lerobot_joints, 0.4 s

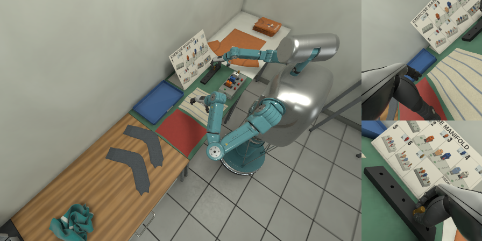R joints 50 39 -49 94 33 -60 34, 596 -222 42, 8 2 -100, 98 17 8, 9, tips 15 34 124, 24 58 125, 6 58 124. L joints 35 55 -25 140 42 -96 52, 425 259 158, 0 0 -100, -100 0 0, 96, tips 15 12 123, 21 -106 124, 4 -106 125. Torso joints 286. Base. Camera 141 807 1064, 31 -37 -87, -78 -62 -1
{"right_j1.pos": 49.6, "right_j2.pos": 39.3, "right_j3.pos": -48.8, "right_j4.pos": 93.8, "right_j5.pos": 33.0, "right_j6.pos": -60.4, "right_j7.pos": 33.5, "right_grip.pos": 9, "right_thumb_x.pos": 15.3, "right_thumb_y.pos": 34.1, "right_thumb_z.pos": 123.7, "right_index_x.pos": 23.9, "right_index_y.pos": 58.1, "right_index_z.pos": 124.8, "right_middle_x.pos": 6.4, "right_middle_y.pos": 58.3, "right_middle_z.pos": 124.4, "left_j1.pos": 34.8, "left_j2.pos": 55.3, "left_j3.pos": -24.5, "left_j4.pos": 139.9, "left_j5.pos": 41.6, "left_j6.pos": -96.0, "left_j7.pos": 51.8, "left_grip.pos": 100, "left_thumb_x.pos": 15.2, "left_thumb_y.pos": 12.0, "left_thumb_z.pos": 123.1, "left_index_x.pos": 21.2, "left_index_y.pos": -105.6, "left_index_z.pos": 124.2, "left_middle_x.pos": 4.1, "left_middle_y.pos": -106.2, "left_middle_z.pos": 125.3, "t1.pos": 286.1, "forward.pos": 0.0, "left.pos": 0.0, "turn_left.pos": 0.0}

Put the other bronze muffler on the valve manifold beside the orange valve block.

{"right_j1.pos": 50.9, "right_j2.pos": 40.0, "right_j3.pos": -48.1, "right_j4.pos": 96.0, "right_j5.pos": 34.1, "right_j6.pos": -63.2, "right_j7.pos": 33.9, "right_grip.pos": 0, "right_thumb_x.pos": 16.6, "right_thumb_y.pos": 49.0, "right_thumb_z.pos": 118.3, "right_index_x.pos": 22.7, "right_index_y.pos": 50.3, "right_index_z.pos": 122.2, "right_middle_x.pos": 5.8, "right_middle_y.pos": 52.3, "right_middle_z.pos": 121.6, "left_j1.pos": 34.7, "left_j2.pos": 55.4, "left_j3.pos": -24.5, "left_j4.pos": 140.0, "left_j5.pos": 41.7, "left_j6.pos": -96.0, "left_j7.pos": 51.8, "left_grip.pos": 100, "left_thumb_x.pos": 15.2, "left_thumb_y.pos": 11.9, "left_thumb_z.pos": 123.1, "left_index_x.pos": 21.2, "left_index_y.pos": -105.6, "left_index_z.pos": 124.3, "left_middle_x.pos": 4.1, "left_middle_y.pos": -106.2, "left_middle_z.pos": 125.3, "t1.pos": 286.0, "forward.pos": 0.0, "left.pos": 0.0, "turn_left.pos": 0.0}
